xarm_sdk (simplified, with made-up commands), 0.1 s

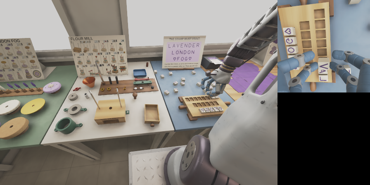R 664 -278 74, -9 13 -99, 100 -4 -9, 33, tips 18 -25 131, 18 24 131, -18 20 147, -18 -20 148. Base. Camera 322 182 489, 67 -7 -73, -10 -99 0
arm.set_servo_cartesian([663.9, -278.3, 73.5, -174.7, -7.0, 87.1])
arm.set_gripper_position(222)
arm.move_thumb(18.4, -24.7, 130.5)
arm.move_index(18.4, 24.3, 130.6)
arm.move_middle(-18.4, 19.7, 147.4)
arm.move_ring(-18.4, -20.5, 147.6)
base.move(0.0, 0.0, 0.0)

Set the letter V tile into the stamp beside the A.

arm.set_servo_cartesian([656.3, -282.8, 66.0, -174.0, -8.0, 90.1])
arm.set_gripper_position(225)
arm.move_thumb(18.4, -24.8, 130.5)
arm.move_index(18.4, 24.5, 130.7)
arm.move_middle(-18.4, 13.6, 145.8)
arm.move_ring(-18.4, -13.8, 145.7)
base.move(0.0, 0.2, 0.0)
